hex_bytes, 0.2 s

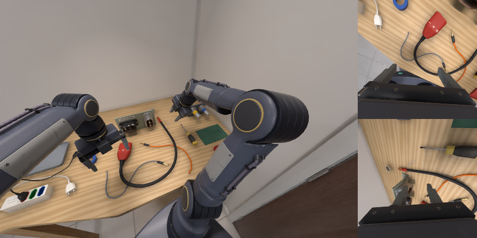R -26 430 513, -43 86 26, 46 46 -76, 50. L -249 398 236, 0 100 0, 70 0 72, 110. Camera 593, 0 67 75, 100 0 0

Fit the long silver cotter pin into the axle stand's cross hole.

86279490B8A278CADC8C2804803801800800800000
